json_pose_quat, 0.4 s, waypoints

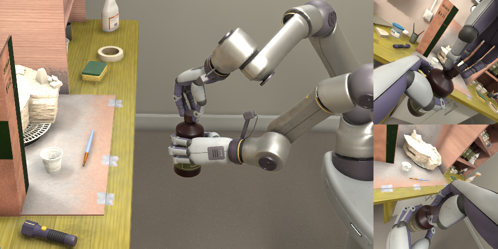R 565 -110 208, 1 0 -100, 52 -85 0, 24, tips 17 30 137, 24 69 138, 5 72 138, -13 65 134. L 564 -116 129, 19 -92 -34, -98 -20 1, 63, tips 15 -11 137, 26 -90 138, 5 -91 138, -16 -93 134. Camera 921 1193 1021, -22 -82 -53, -97 23 4
{"right": {"position": [0.565, -0.110, 0.208], "rotation": [0.000, -0.963, -0.271, -0.003], "gripper": 0.024, "thumb": [0.017, 0.030, 0.137], "index": [0.024, 0.069, 0.138], "middle": [0.005, 0.072, 0.138], "ring": [-0.013, 0.065, 0.134]}, "left": {"position": [0.564, -0.116, 0.129], "rotation": [0.366, 0.636, -0.514, 0.444], "gripper": 0.063, "thumb": [0.015, -0.011, 0.137], "index": [0.026, -0.090, 0.138], "middle": [0.005, -0.091, 0.138], "ring": [-0.016, -0.093, 0.134]}}

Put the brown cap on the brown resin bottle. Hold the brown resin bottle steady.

{"right": {"position": [0.563, -0.110, 0.207], "rotation": [-0.004, -0.997, -0.071, 0.002], "gripper": 0.010, "thumb": [0.018, 0.051, 0.131], "index": [0.023, 0.057, 0.134], "middle": [0.005, 0.064, 0.135]}, "left": {"position": [0.564, -0.115, 0.129], "rotation": [0.368, 0.637, -0.513, 0.442], "gripper": 0.048, "thumb": [0.020, -0.035, 0.134], "index": [0.026, -0.083, 0.138], "middle": [0.005, -0.081, 0.136], "ring": [-0.016, -0.090, 0.134]}}
